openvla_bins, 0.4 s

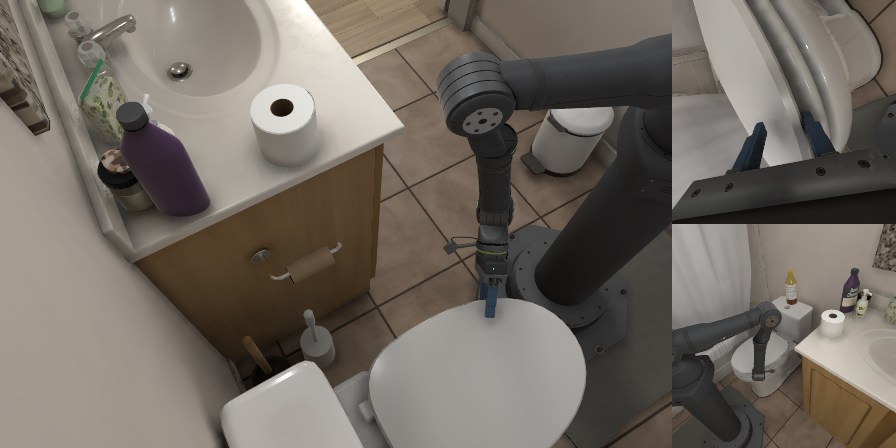R 343 189 1166, -2 98 20, 8 -20 98, 53. Camera 1612, -4 -47 -88

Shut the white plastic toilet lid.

129 126 136 128 128 128 121
